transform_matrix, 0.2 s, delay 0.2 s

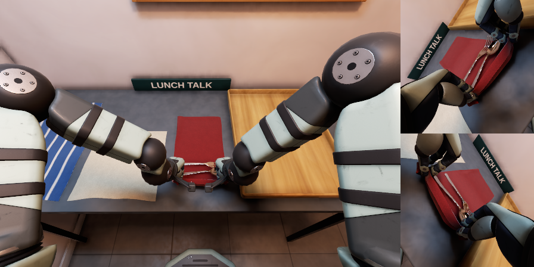R 391 -70 53, -16 0 -99, 97 21 -15, 0, tips 13 28 106, 19 40 105, 3 40 106, -10 38 103. L 392 70 54, -15 -1 -99, -97 20 15, 0, tips 15 -32 105, 17 -43 106, 6 -39 105, -11 -38 102. Base. Head 0 53. Camera 126 0 651, 61 0 -79, 0 -100 0
right matrix: -0.202 0.967 -0.155 0.391 0.979 0.206 0.004 -0.070 0.036 -0.151 -0.988 0.053; gripper: 0.000; thumb: 0.013 0.028 0.106; index: 0.019 0.040 0.105; middle: 0.003 0.040 0.106; ring: -0.010 0.038 0.103
left matrix: -0.195 -0.969 -0.155 0.392 -0.980 0.199 -0.011 0.070 0.042 0.149 -0.988 0.054; gripper: 0.000; thumb: 0.015 -0.032 0.105; index: 0.017 -0.043 0.106; middle: 0.006 -0.039 0.105; ring: -0.011 -0.038 0.102
base: 0.000 0.000 0.000
head: -0.001 0.918

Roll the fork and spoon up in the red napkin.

right matrix: -0.198 0.950 -0.242 0.442 0.979 0.205 0.004 -0.071 0.054 -0.236 -0.970 0.054; thumb: 0.015 0.050 0.098; index: 0.016 0.030 0.100; middle: 0.004 0.033 0.102; ring: -0.010 0.039 0.103
left matrix: -0.195 -0.951 -0.240 0.442 -0.979 0.203 -0.012 0.072 0.060 0.233 -0.971 0.053; thumb: 0.014 -0.050 0.098; index: 0.016 -0.030 0.101; middle: 0.004 -0.033 0.103
head: -0.002 0.918
